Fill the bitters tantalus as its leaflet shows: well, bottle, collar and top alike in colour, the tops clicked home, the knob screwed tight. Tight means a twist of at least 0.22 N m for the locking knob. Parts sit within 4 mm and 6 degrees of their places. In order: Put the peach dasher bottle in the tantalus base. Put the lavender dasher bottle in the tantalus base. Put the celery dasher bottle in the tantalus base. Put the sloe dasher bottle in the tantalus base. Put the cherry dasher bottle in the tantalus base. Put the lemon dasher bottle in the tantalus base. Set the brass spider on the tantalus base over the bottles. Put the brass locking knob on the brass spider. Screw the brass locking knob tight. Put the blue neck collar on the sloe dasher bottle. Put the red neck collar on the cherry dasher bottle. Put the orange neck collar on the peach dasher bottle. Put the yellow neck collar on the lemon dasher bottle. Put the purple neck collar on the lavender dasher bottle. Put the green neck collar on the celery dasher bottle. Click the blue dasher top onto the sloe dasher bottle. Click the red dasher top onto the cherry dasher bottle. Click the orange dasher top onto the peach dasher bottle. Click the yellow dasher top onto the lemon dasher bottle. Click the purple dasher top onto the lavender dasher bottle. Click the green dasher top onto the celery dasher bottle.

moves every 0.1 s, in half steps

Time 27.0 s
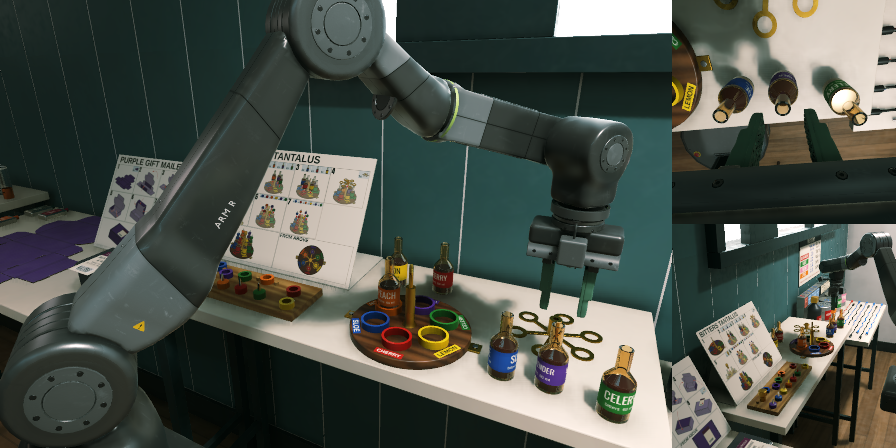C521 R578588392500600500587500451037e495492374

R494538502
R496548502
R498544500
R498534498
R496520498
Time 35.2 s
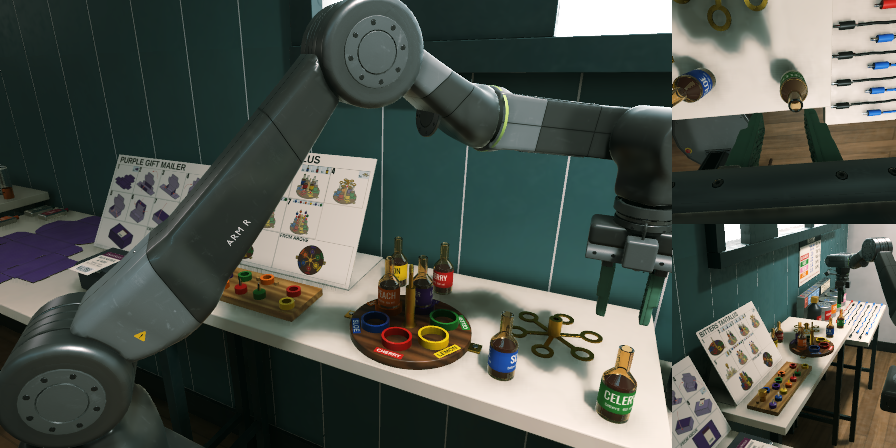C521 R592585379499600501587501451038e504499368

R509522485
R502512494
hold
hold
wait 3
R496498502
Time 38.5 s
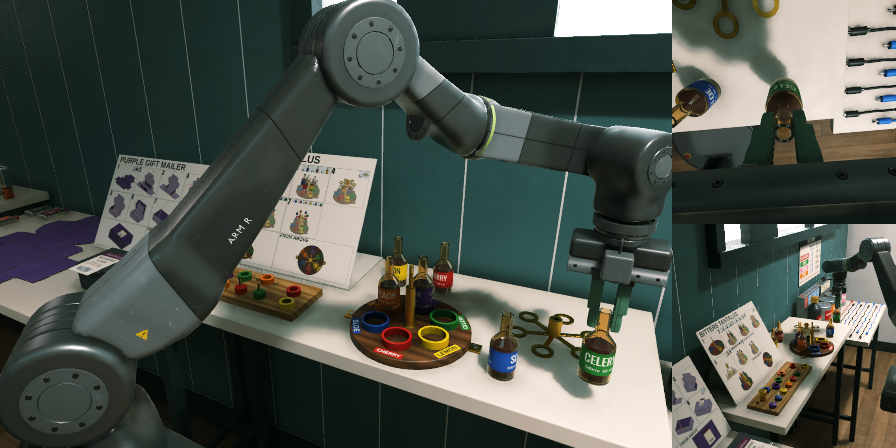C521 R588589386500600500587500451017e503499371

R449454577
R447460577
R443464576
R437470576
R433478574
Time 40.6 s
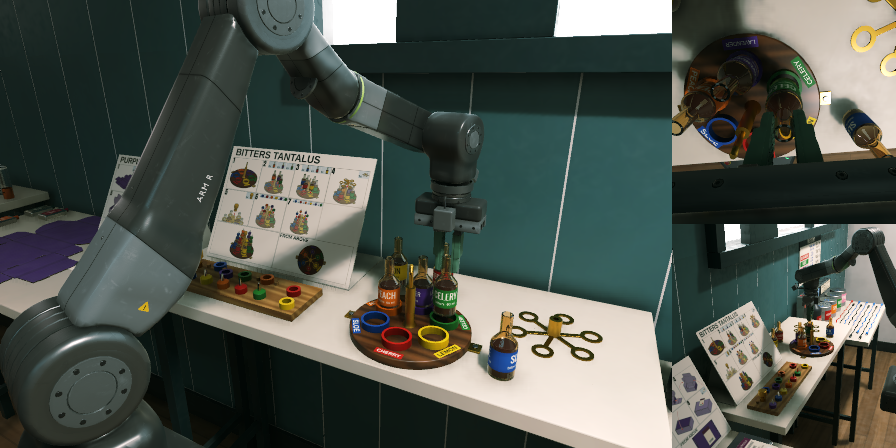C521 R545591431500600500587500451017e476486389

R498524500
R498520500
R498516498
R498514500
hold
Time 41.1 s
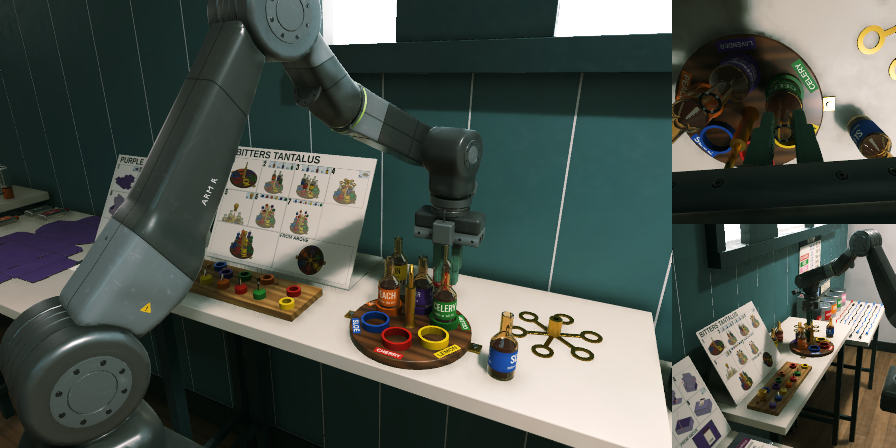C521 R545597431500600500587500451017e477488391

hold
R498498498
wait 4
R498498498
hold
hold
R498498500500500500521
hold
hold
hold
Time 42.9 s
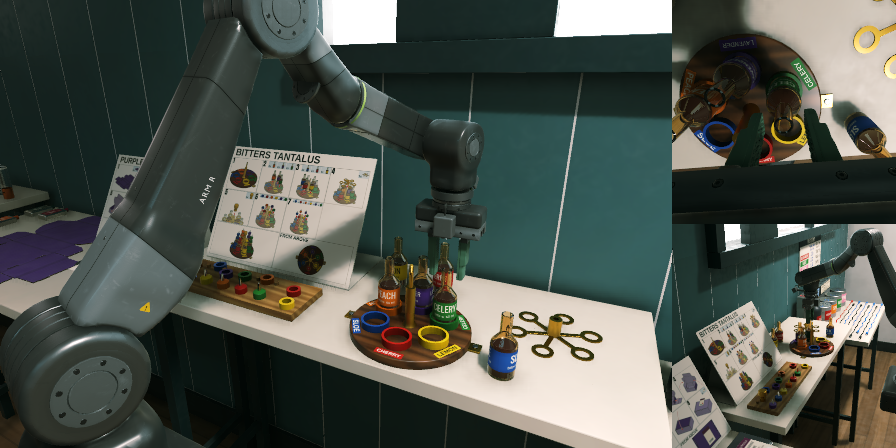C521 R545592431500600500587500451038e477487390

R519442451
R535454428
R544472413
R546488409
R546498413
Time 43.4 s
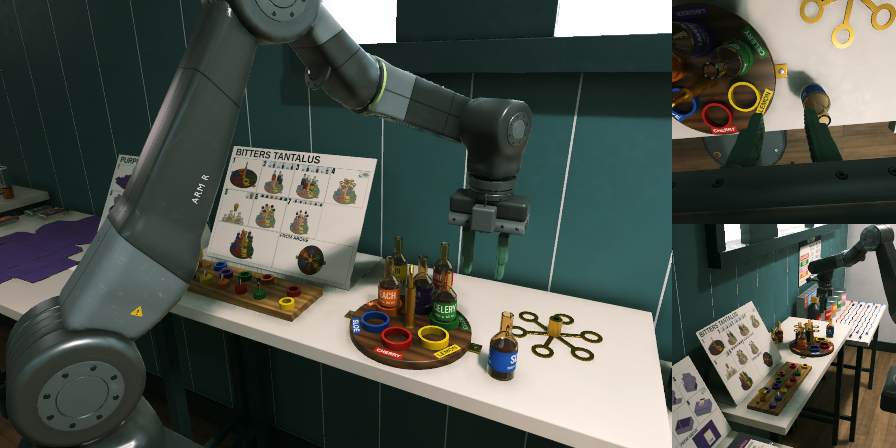C521 R556584410500600501587500451038e478483379

R539508426
R528518446
R514520469
R503516486
R498508496
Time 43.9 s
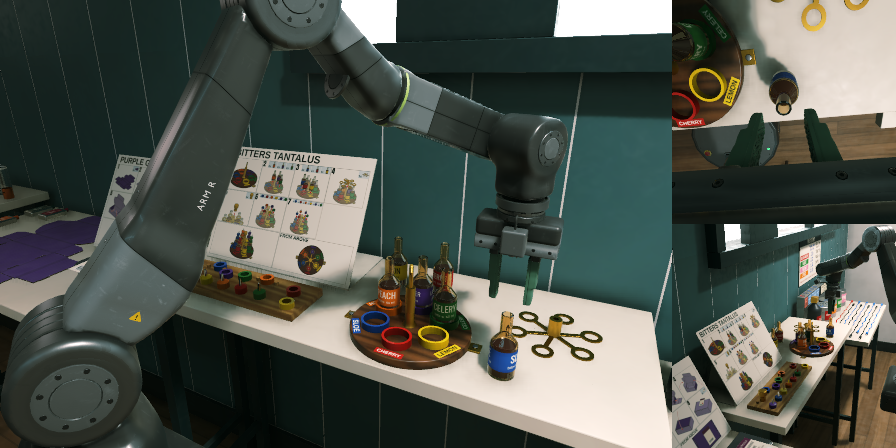C521 R562588400500600501587500451038e484485375

hold
hold
hold
R496518500
R496538500
R496548500
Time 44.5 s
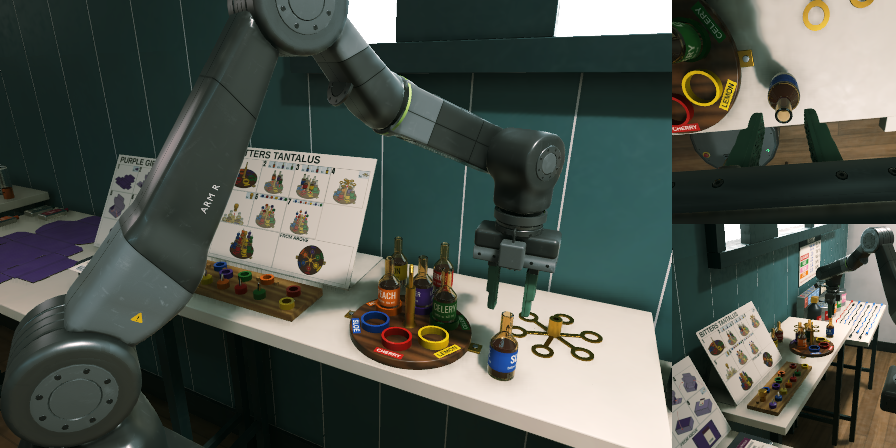C521 R562594400500600500587500451038e485487376

R498544500
R498534498
R496520498
R496508500
hold
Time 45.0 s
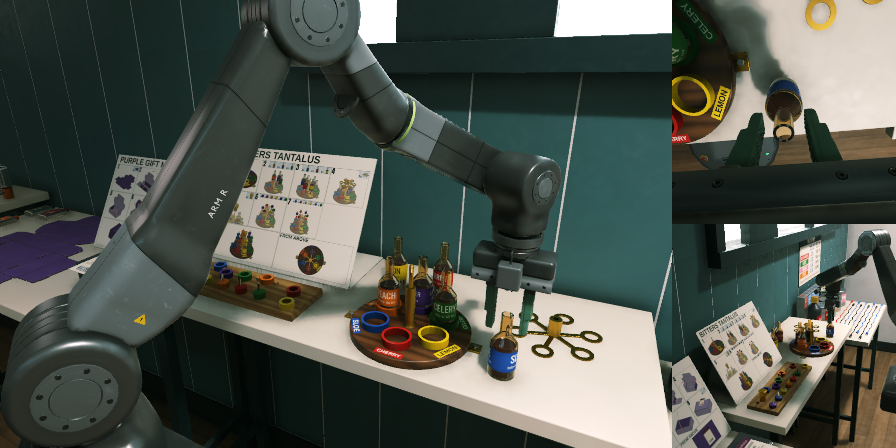C521 R562601400500600500587500451038e488489378

hold
hold
R498498498500500500462
hold
hold
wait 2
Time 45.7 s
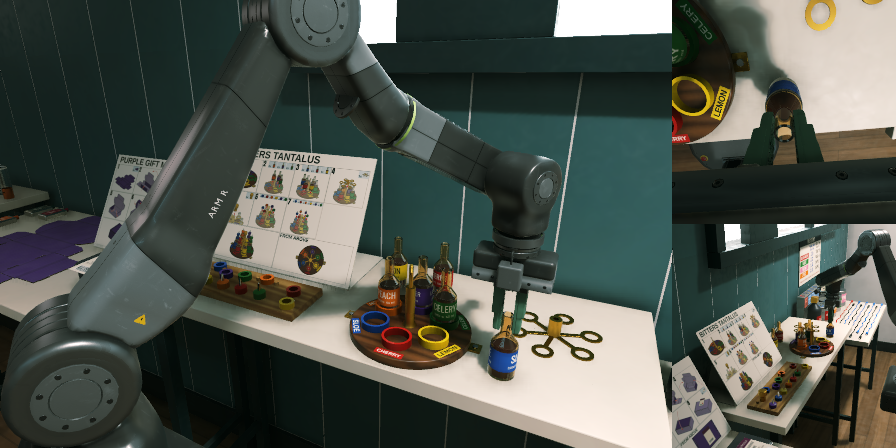C521 R562601400500600500587500451017e488489378

hold
R496494500
R490476503
R477456508
R451446519
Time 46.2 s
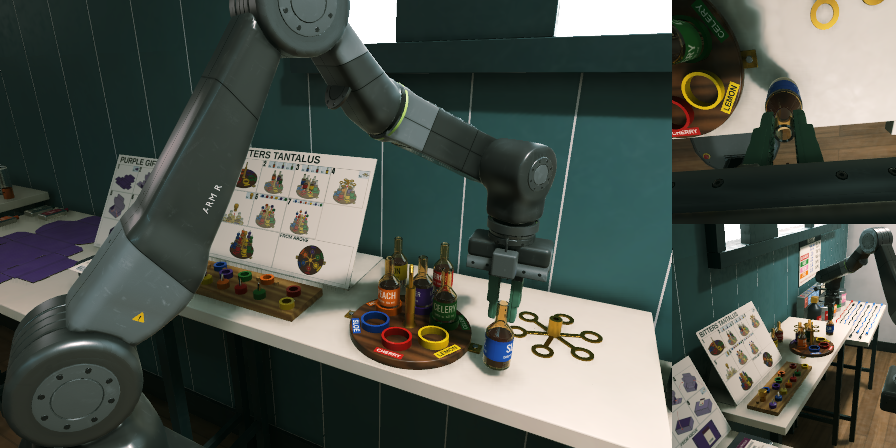C521 R559595401500600500587500451017e485487377

R426446531
R409454540
R405464542
R405470544
R405474546
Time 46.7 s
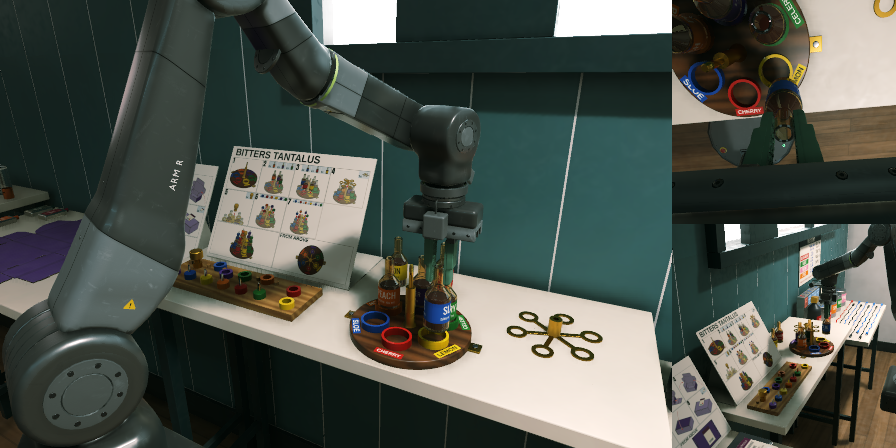C521 R535585412500600500587500451017e467477376

R406478550
R410482556
R421492565
R437506566
R463526548
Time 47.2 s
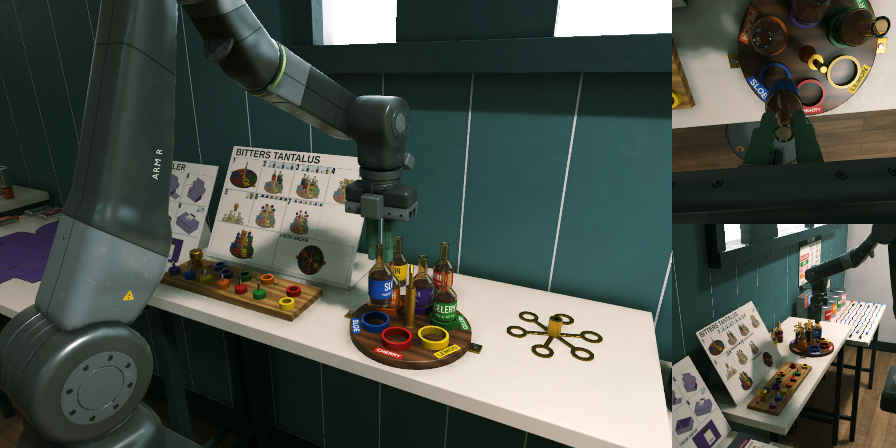C521 R514584429500600500587500451017e455474378

R482538525
R493530508
R498516500
hold
R500500498
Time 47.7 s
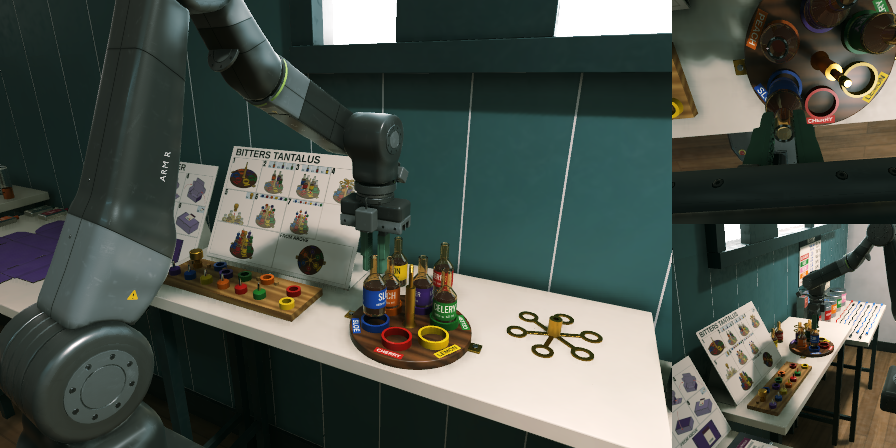C521 R513590430500600500587500451017e456475383

hold
hold
R498510498
R498520498
R500524498
R500520498
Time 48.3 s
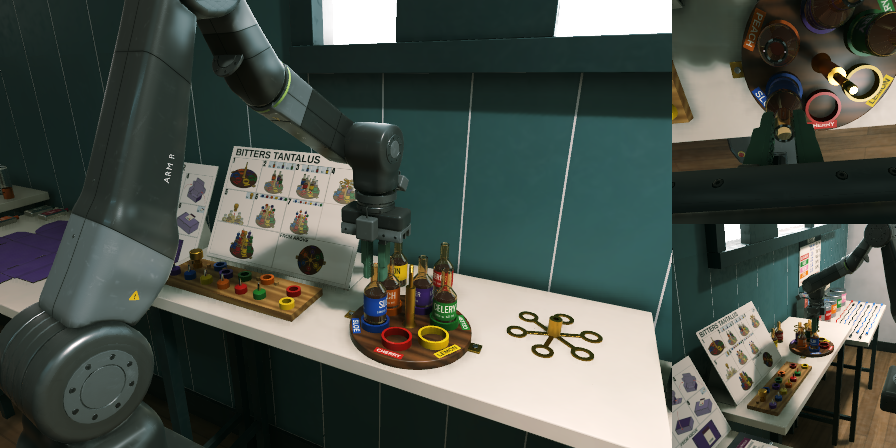C521 R513594430500600500587500451017e458477384

R498518498
R496514498
R498506498
hold
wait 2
R498500500500500500521
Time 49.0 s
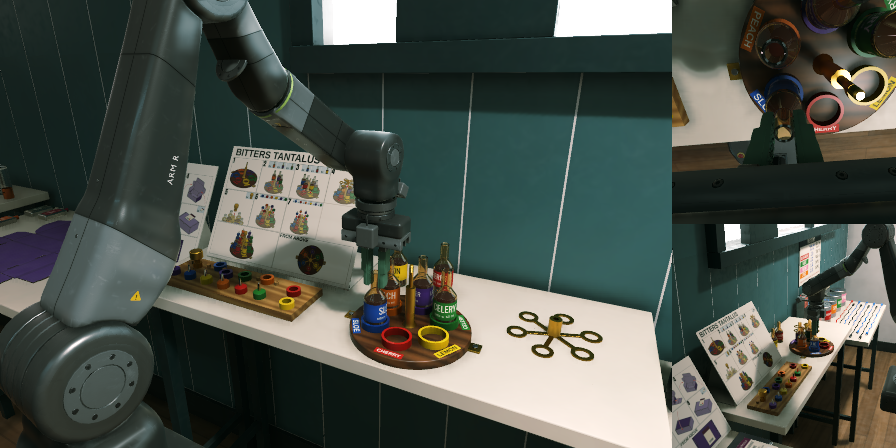C521 R513597430500600500587500451017e459478386

hold
hold
R498500498
hold
hold
R498488498
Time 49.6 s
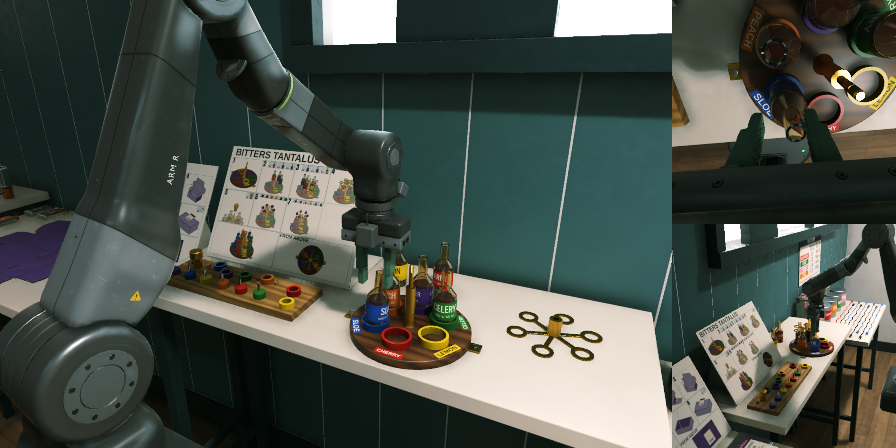C521 R513597430500600500587500451038e459478386

R498468500
R509448515
R527440538
R546450557
R562468566
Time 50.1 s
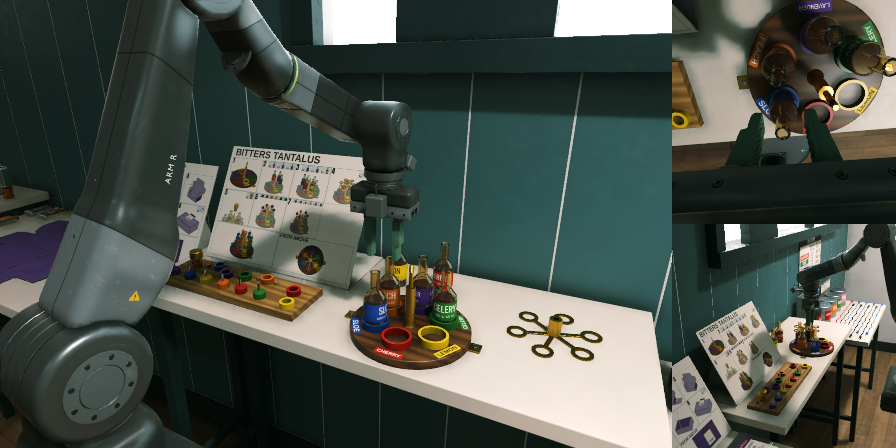C521 R519585438500600500587500451038e459478386

R569482569
R573490569
R574494567
R574496565
R572502563
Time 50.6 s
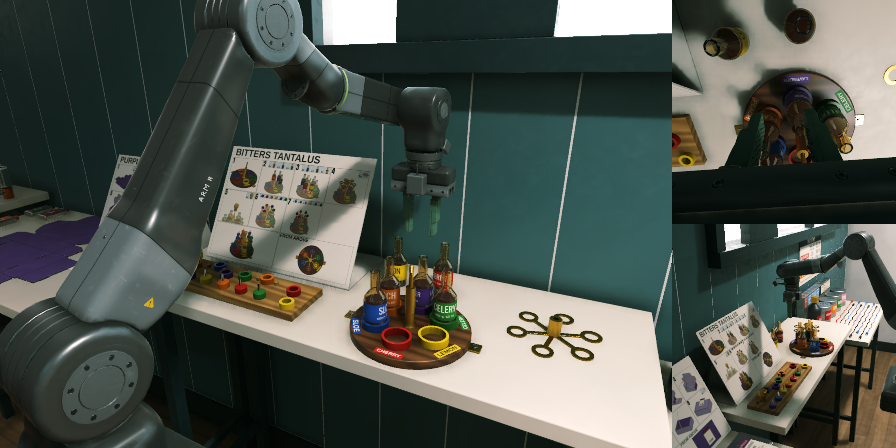C521 R539582457499600500587500451038e473492401

R568508561
R555516550
R538524535
R521522519
R507516509
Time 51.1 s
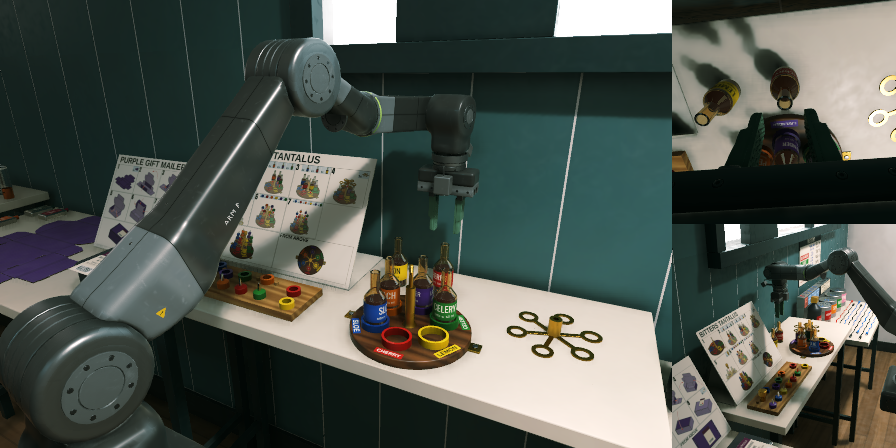C521 R552587469499600500587500451038e483507411

R500508502
R498502498
hold
hold
hold
R498518500
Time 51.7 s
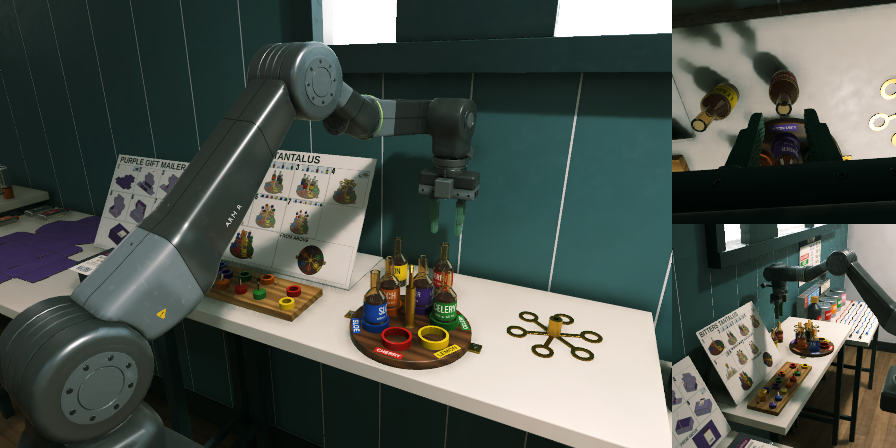C521 R553588469500600500587500451038e483508411

R498538500
R498548500
R498544498
R498534498
R498520498
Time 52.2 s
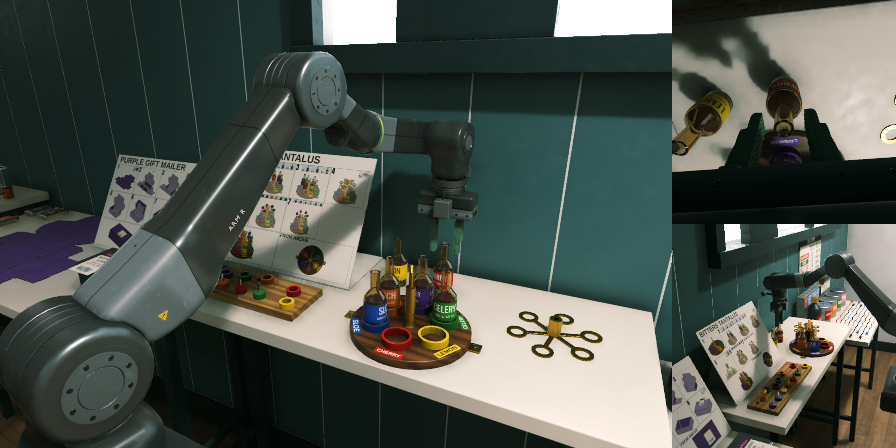C521 R553599469500600500587500451038e485511413

R498508498
hold
hold
R498498500500500500462
hold
hold
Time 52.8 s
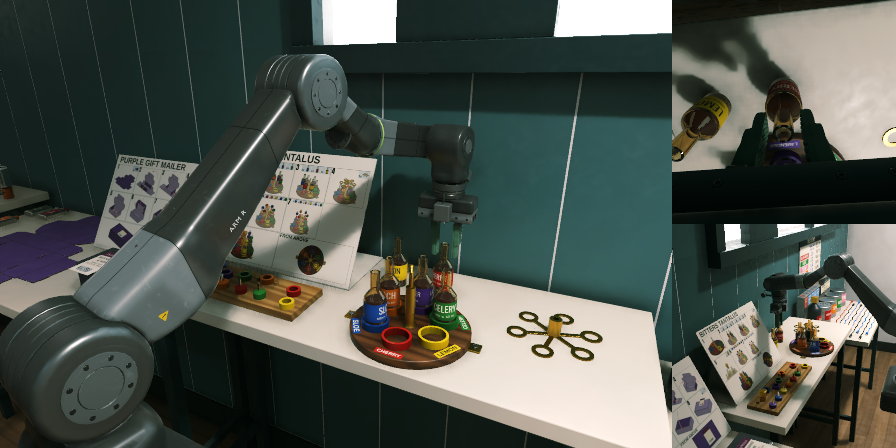C521 R553601469500600500587500451020e485511413

hold
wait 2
R496494498
R497474492
R497448484
R496424466
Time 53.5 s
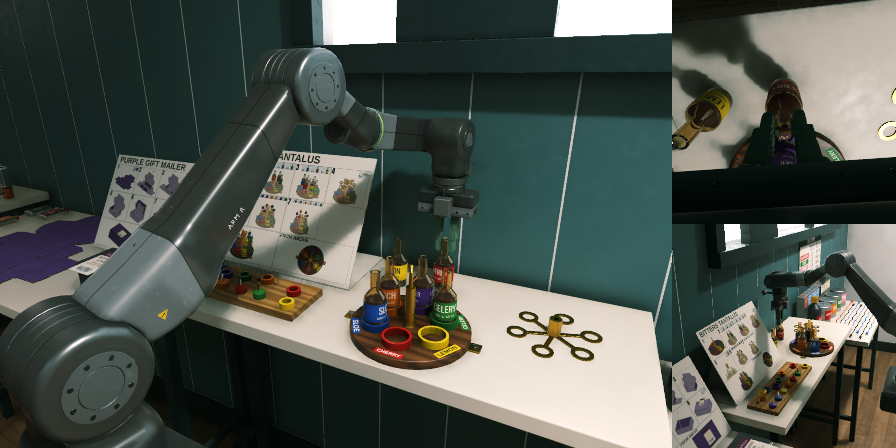C521 R553596468500600500587500451017e484508412

R494410447
R491406433
R487412427
R483418421
R478426418
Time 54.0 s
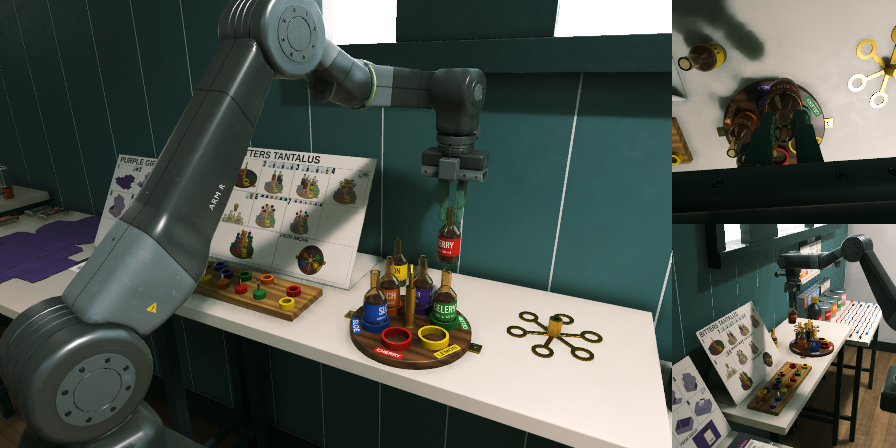C521 R550572450500600500587500451017e477492397

R468440412
R458460407
R448486404
R440512412
R435540427
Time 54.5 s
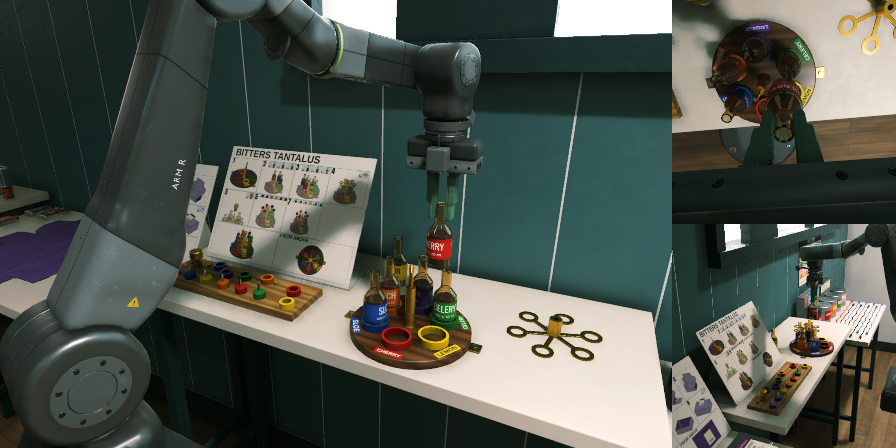C521 R539566426500600501587500451017e464477379

R430558445
R430570465
R435572480
R455568489
R476556496
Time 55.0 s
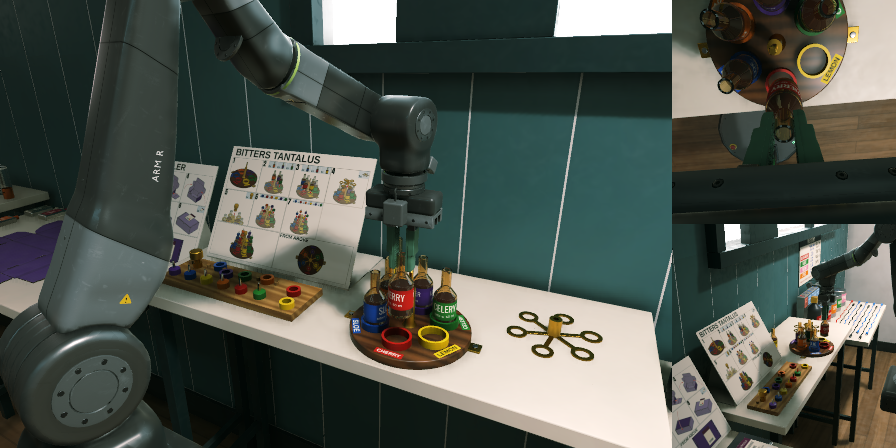C521 R522584417500600500587500451017e458473375

R492538499
R496518500
R498504498
hold
hold
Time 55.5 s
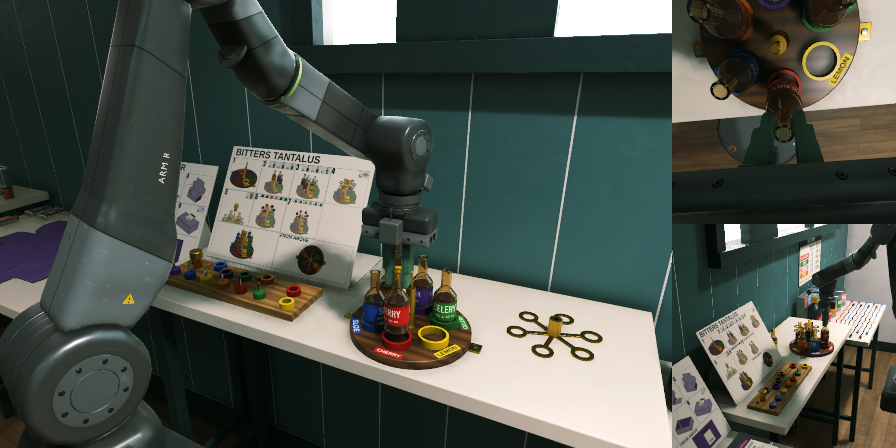C521 R521590417500600500587500451017e460475377

hold
R500510500
R500522502
R500524502
R498520500
R498516498
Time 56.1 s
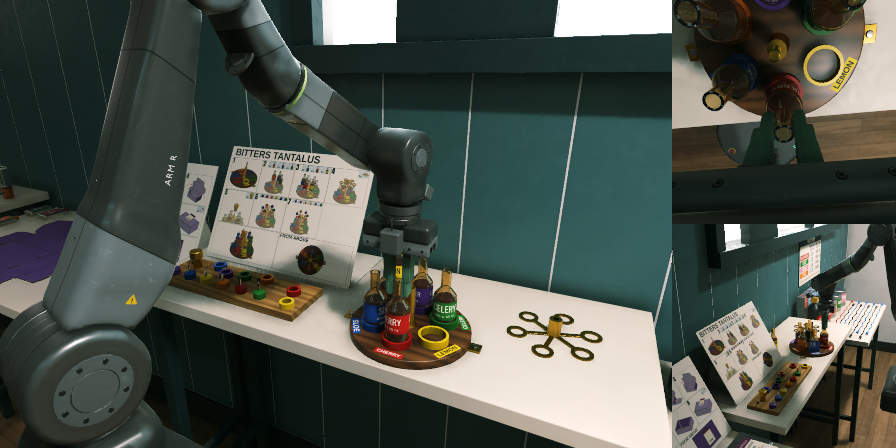C521 R522595417500600500587500451017e462476379

R498514498
R498508498
hold
hold
R498500498500500500521
hold
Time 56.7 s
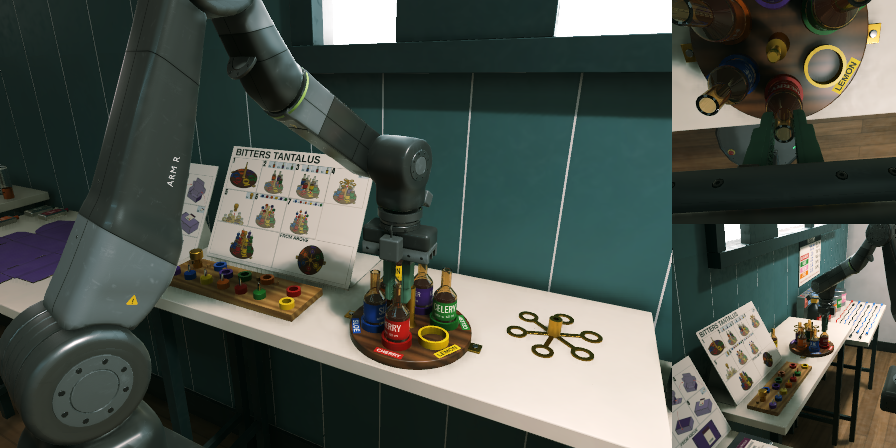C521 R522597417500600500587500451017e463477380

hold
hold
hold
R498498500
R498484500
R498460502
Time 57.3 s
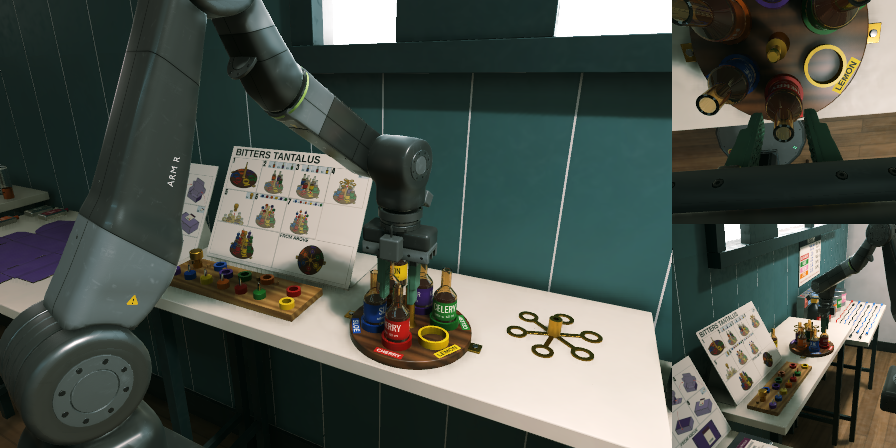C521 R522596417500600500587500451038e462476380

R500442522
R506436555
R510446583
R511464599
R511478607
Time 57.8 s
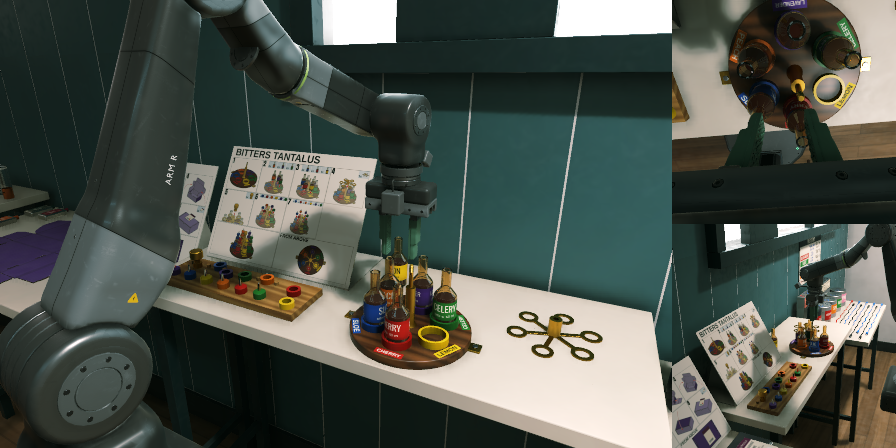C521 R524582433500600500587500451038e461477384

R513490609
R513496609
R513500607
R511506605
R511512603
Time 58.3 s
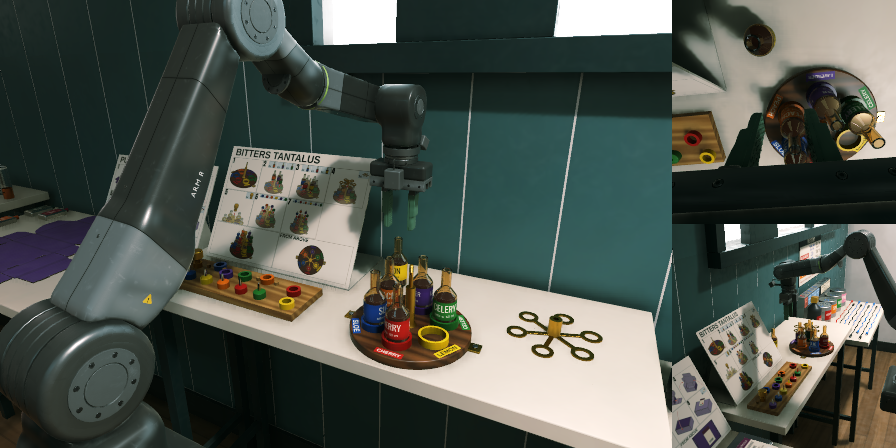C521 R528581463500600500587500451038e467489402

R510520587
R506528563
R504526536
R501518514
R500510502
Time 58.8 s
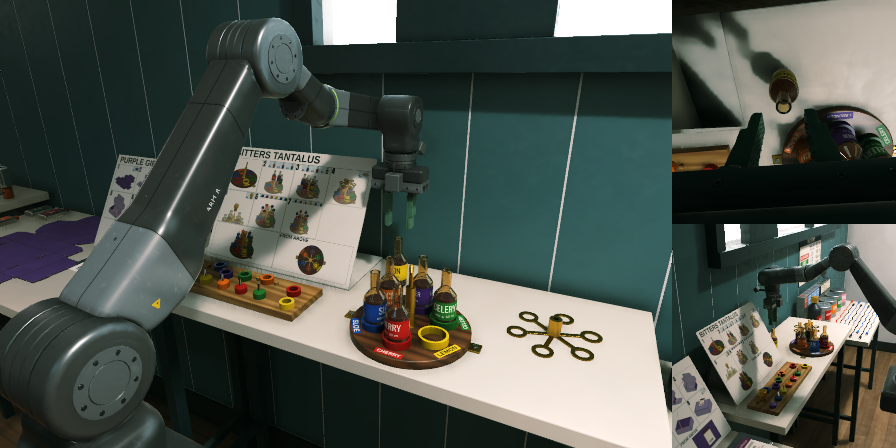C521 R530588479500600500587500451038e470500413

hold
hold
hold
R498518498
R498538500
R498548500
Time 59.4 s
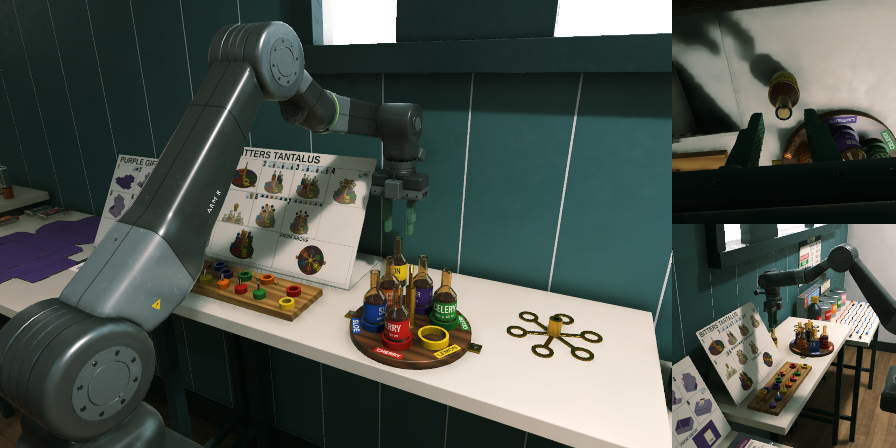C521 R530592479500600500587500451038e471502414

R498546498
R498534498
R498520498
R498508498
hold
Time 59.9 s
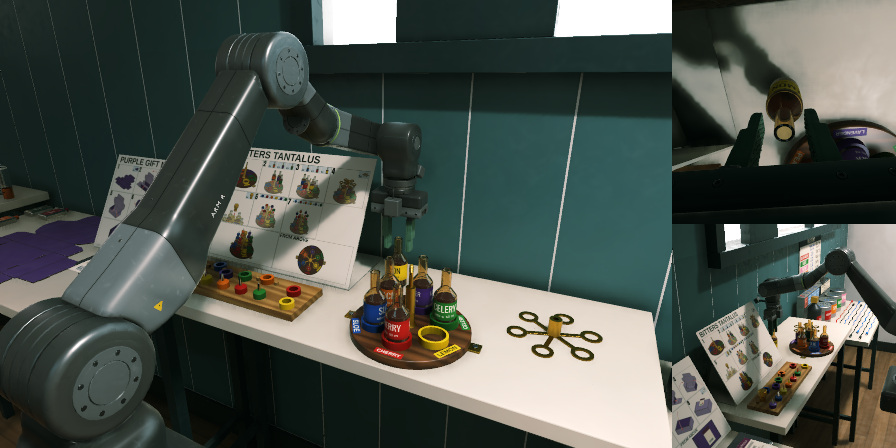C521 R530601479500600500587500451038e472504416

hold
R500498500500500500462
hold
hold
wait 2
R498498498
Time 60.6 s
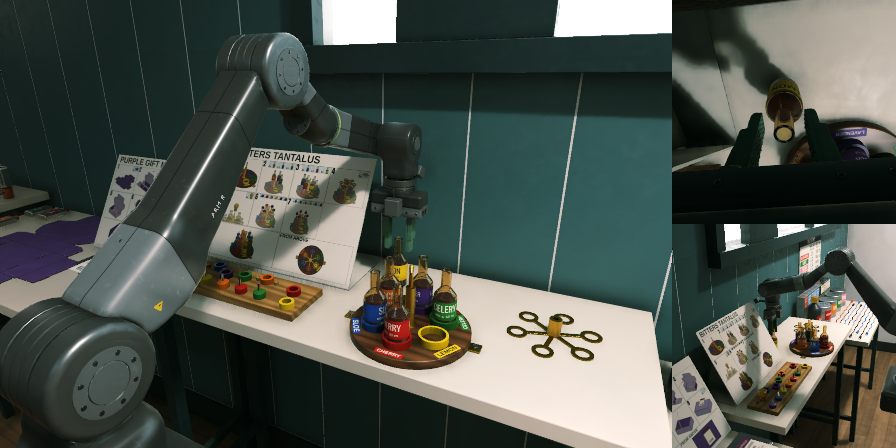C521 R530601479500600500587500451038e472504416

hold
hold
R498494498
R498476494
R499454488
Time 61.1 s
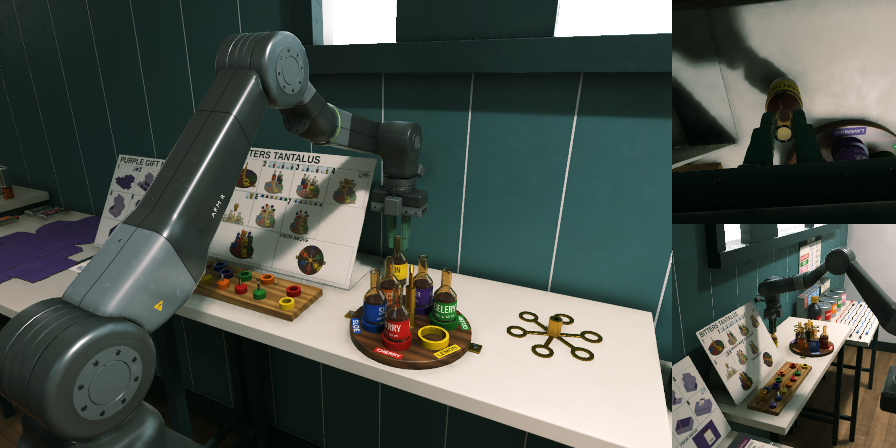C521 R530599478500600500587500451017e472503416

R498432470
R499416454
R500410442
R500416434
R503422430
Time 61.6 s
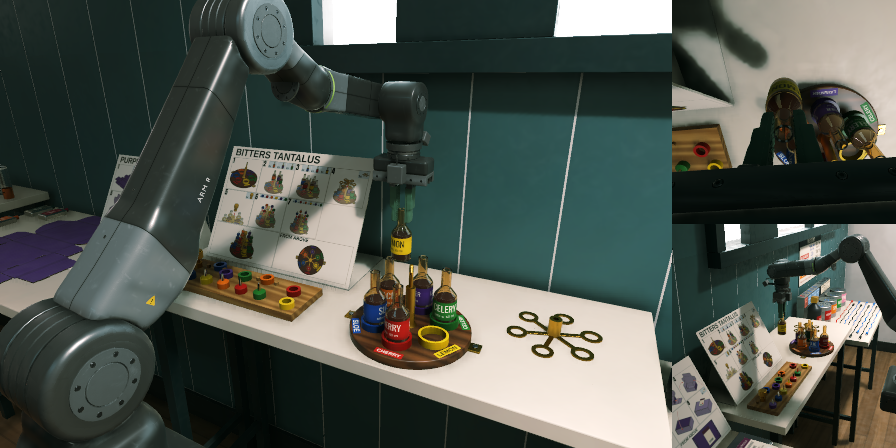C521 R530578466500600500587500451017e468491403

R507428426
R511436421
R516446413
R520460407
R523478403
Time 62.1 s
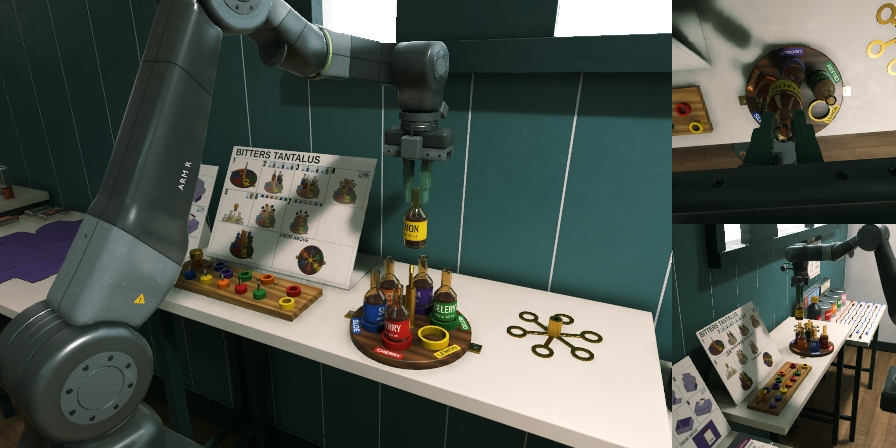C521 R534563444500600501587501451017e464480387

R521500401
R517520405
R509546420
R502570436
R499584456
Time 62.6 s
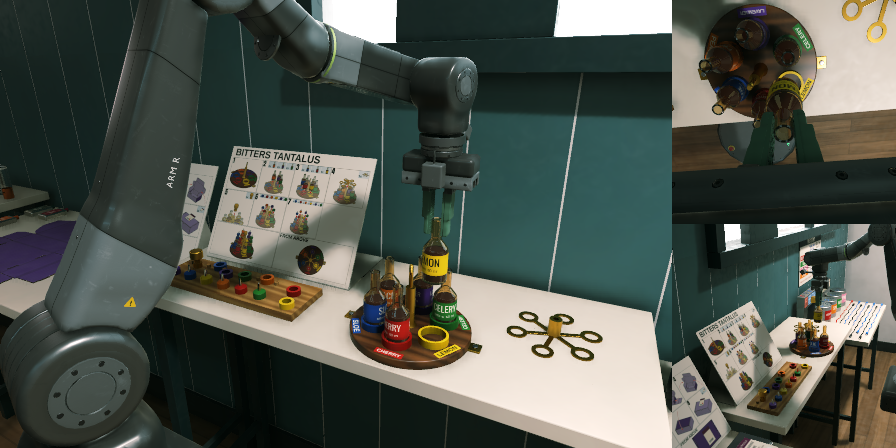C521 R538572421500600500587501451017e465476378

R496582472
R497568486
R496550494
R496530498
R498514500
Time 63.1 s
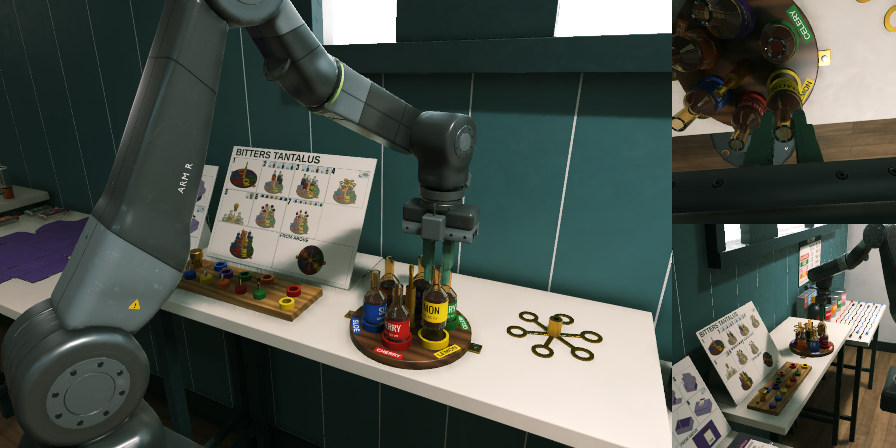C521 R538589417500600500587500451017e469479380

hold
hold
hold
R498510500
R498522500
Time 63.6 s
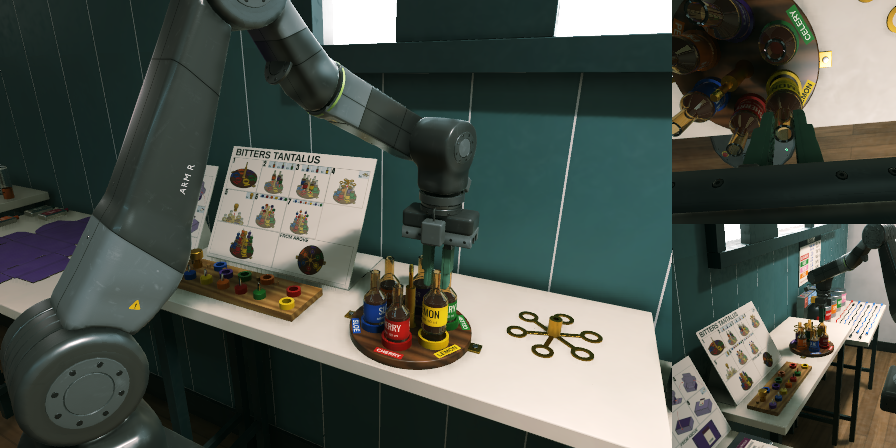C521 R538592417500600500587500451017e470480381

R498524500
R498518498
R498516498
R498514500
hold
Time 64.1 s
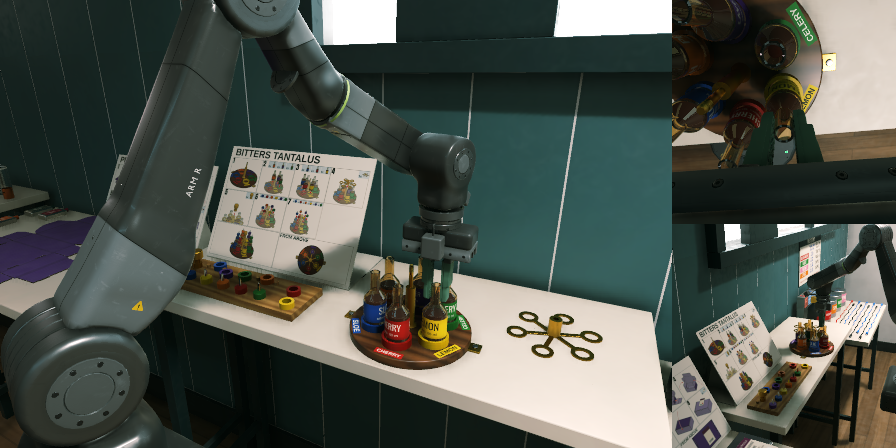C521 R538597417500600500587500451017e472482383

R496500500
hold
hold
R498500498500500500521
hold
hold
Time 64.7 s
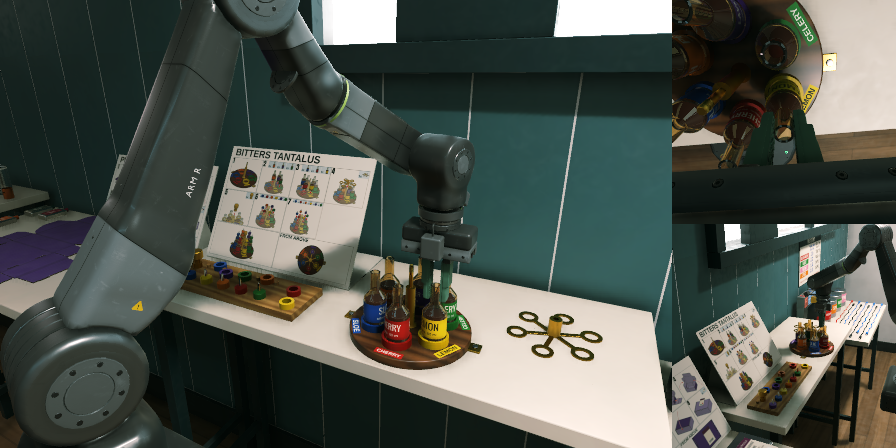C521 R538597417500600500587500451017e472482383

hold
hold
hold
R498494500
R500472500
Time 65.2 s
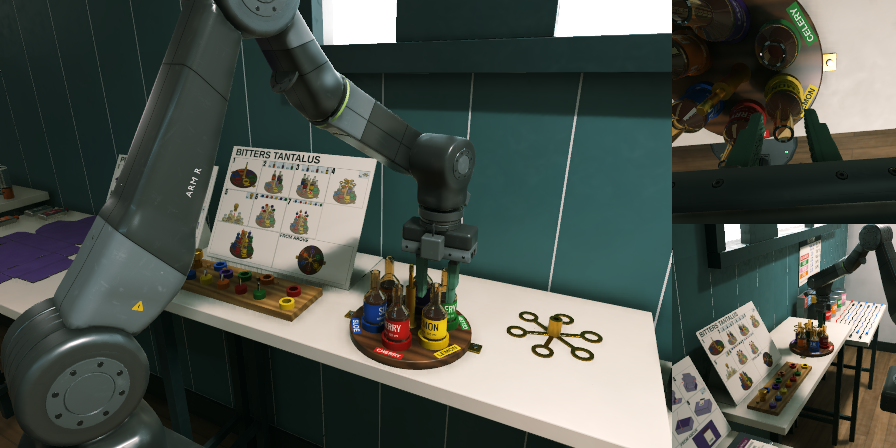C521 R538596417500600500587500451038e472482383

R506452500
R536446508
R569454519
R593482520
R601508517
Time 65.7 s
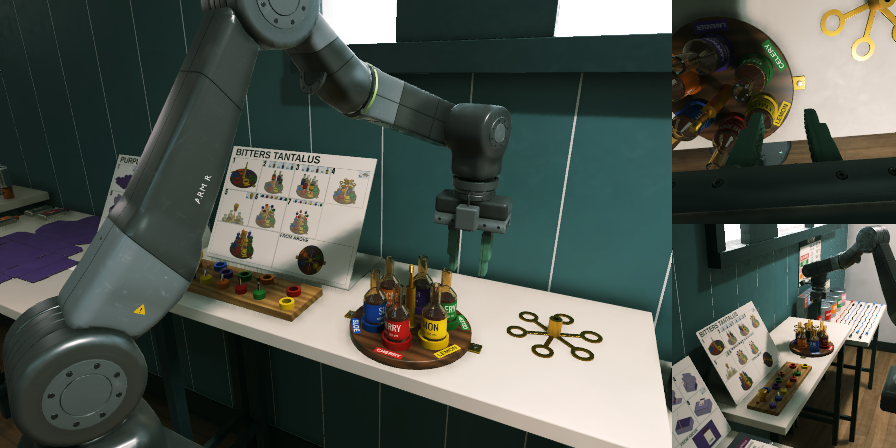C521 R554587421499600500587500451038e478485384

R601526513
R599532511
R599536511
R598538511
R592542510
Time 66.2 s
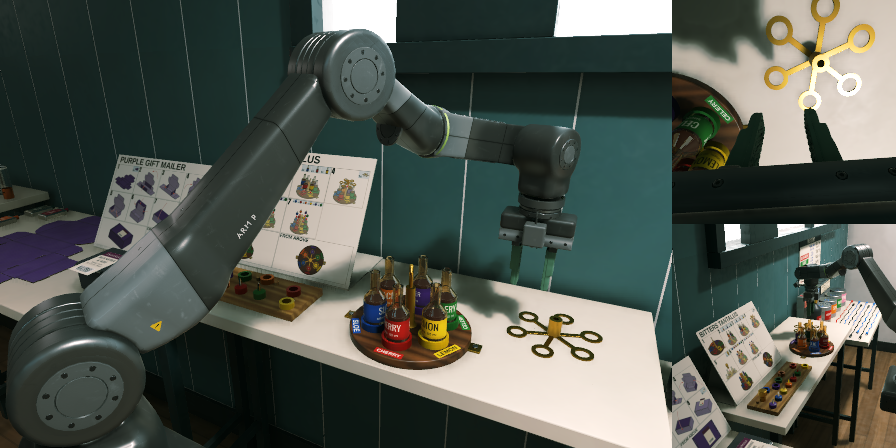C521 R582597424499600500587501451038e499505391

R582544510
R560544506
R538540505
R518526503
R504514500
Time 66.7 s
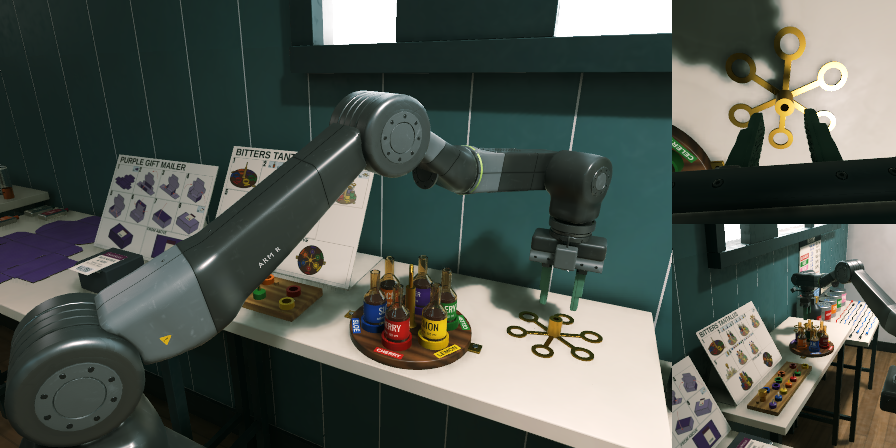C521 R594607426499600500587501451038e510523395

R498504500
hold
hold
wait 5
R496516498
R496538498
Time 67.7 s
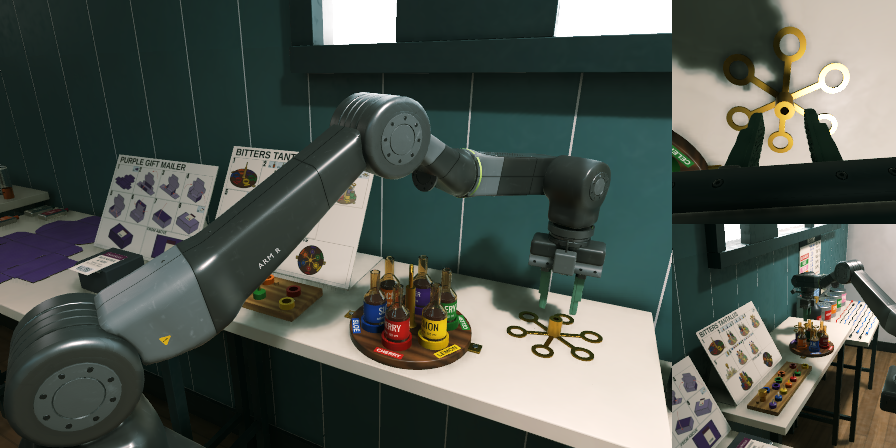C521 R594610426500600500587500451038e511524395

R498550500
R498546500
R498532500
R498520500
hold
